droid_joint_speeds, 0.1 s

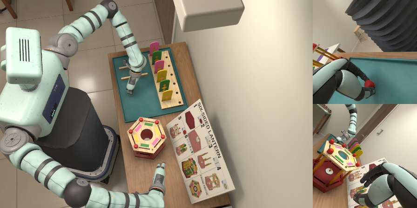R joints 103 45 -133 57 -135 -74 -89, 585 -161 199, -3 32 -95, 7 94 32, 25, tips 13 21 104, 18 58 105, 3 59 105. L joints 45 80 -75 111 126 -45 -67, 332 266 27, 1 0 -100, 9 100 0, 6, tips 13 -26 105, 13 -52 105, 5 -37 58. Torso joints 268. Base. Camera 601 -368 1439, -7 38 -92, 97 23 2

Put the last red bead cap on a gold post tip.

[-0.01, -0.01, 0.00, -0.02, 0.00, -0.01, 0.01, 0.69, 0.000, 0.000, 0.000, 0.000, 0.000, 0.000, 0.000, 0.000, 0.000, 0.38, 0.11, 0.10, 0.19, 0.13, -0.29, 0.47, 1.00, 0.000, 0.000, 0.000, 0.000, 0.000, 0.000, 0.000, 0.000, 0.000, 0.000, 0.000, 0.000, 0.00]
